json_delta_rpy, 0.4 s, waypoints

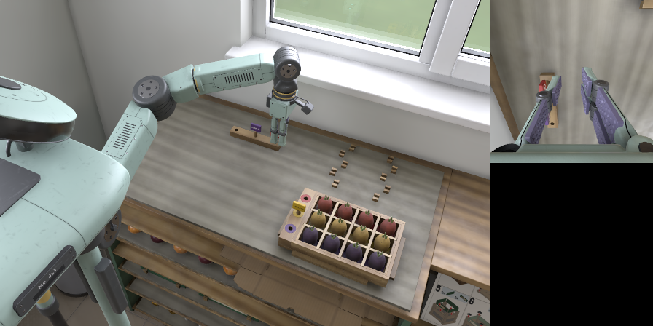R 756 -264 120, -1 0 -100, -100 0 1, 30. Base. Camera -210 -618 1014, 64 31 -70, 44 -90 0

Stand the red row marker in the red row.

{"arm": {"position": {"x": 55.2, "y": 39.2, "z": -8.2}, "rotation": {"roll": 0.1, "pitch": -0.4, "yaw": 0.0}}}
